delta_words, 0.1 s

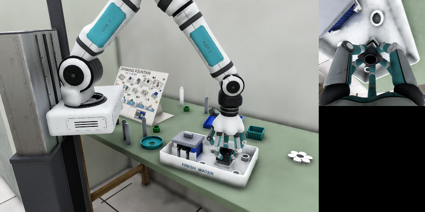R 216 451 741, -1 100 2, 84 2 -54, 44, tips 0 -32 147, 28 -9 146, 15 24 145, -16 24 145, -29 -9 146. Base. Camera 506, -1 34 94, 100 4 0

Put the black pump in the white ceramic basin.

R down 3 tipleft 1 close 15t500531482i463512474m500466483r501466483l539513473 B500500500
